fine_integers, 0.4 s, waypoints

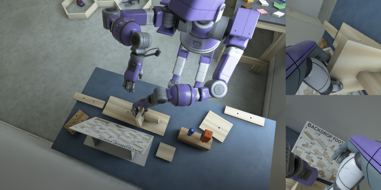R 501 -209 389, 4 0 -100, 99 -13 4, 70, tips 15 4 124, 21 89 125, 4 89 125, -12 90 122. L 574 -185 156, 50 0 -87, 10 99 6, 18, tips 17 -28 125, 23 -62 126, 4 -60 125, -13 -58 122. Base. Camera 862 37 1194, -36 -22 -91, -37 93 -8
50071,-20884,38878,23412,20599,448,6995,1498,430,12442,2084,8921,12534,401,8929,12523,-1243,8977,12153,57365,-18492,15568,1496,26150,438,1783,1733,-2808,12469,2299,-6191,12578,397,-5991,12547,-1254,-5776,12175,0,0,0

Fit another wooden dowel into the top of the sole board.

50066,-20861,38879,23501,20489,446,7081,1517,440,12400,2089,8951,12525,398,8985,12508,-1238,8960,12153,57356,-18492,15533,1495,26149,437,4440,1530,-1651,12468,2184,-7646,12576,396,-7651,12547,-1261,-7494,12176,-21,-42,0
